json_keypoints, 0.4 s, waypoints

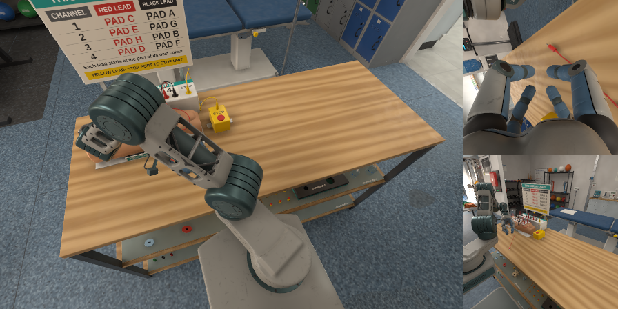R 398 119 935, -31 -74 -60, 82 11 -56, 36, tips 0 -27 158, 27 0 157, 0 28 157, -27 0 158. Base. Head -18 56. Camera 8 141 1527, 53 -17 -83, -31 -95 0
{"arm": {"points": [435.7, 207.7, 1006.8, 375.1, 116.3, 950.6, 420.7, 122.4, 919.2], "thumb": [0.0, -27.2, 157.8], "index": [27.2, 0.0, 157.4], "middle": [0.0, 27.5, 157.4], "ring": [-27.1, 0.0, 157.8]}, "base": [0.0, 0.0, 0.000], "head": [-0.316, 0.975]}

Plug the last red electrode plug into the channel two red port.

{"arm": {"points": [441.6, 155.6, 994.1, 363.2, 79.9, 936.6, 409.4, 76.4, 905.3], "index": [27.4, 0.0, 157.1], "middle": [0.0, 27.7, 157.1], "ring": [-25.7, 0.0, 157.8]}, "base": [0.0, 0.0, 0.001], "head": [-0.314, 0.974]}
